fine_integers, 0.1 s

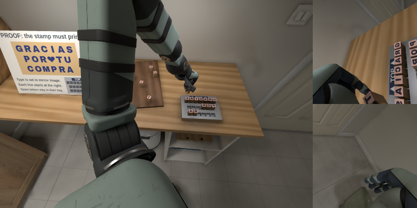R 398 -340 203, 0 0 -100, 94 -35 0, 81, tips 13 -10 103, 18 89 104, 3 90 105, -11 90 102. L 442 347 108, 0 1 -100, -99 -15 0, 6, tips 12 -26 104, 13 -50 105, 5 -38 53, -8 -35 47. Base. Head 58 54. Camera 91 61 581, 31 49 -81, 85 -53 0
39809,-33954,20287,25779,17911,10,8060,1254,-1034,10329,1774,8898,10427,331,8962,10528,-1054,8989,10218,44242,34734,10843,-23794,20390,82,593,1236,-2568,10372,1315,-5005,10490,544,-3838,5282,-831,-3538,4675,0,0,0,10127,9493

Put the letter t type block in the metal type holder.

39806,-33950,20290,25780,17911,8,8060,1251,-1032,10330,1776,8897,10428,329,8961,10529,-1056,8988,10219,44634,32531,10889,-20930,23322,77,0,1368,-3909,9949,1502,-3757,10041,541,-3838,5270,-829,-3542,4667,9,10,-4,10107,9490
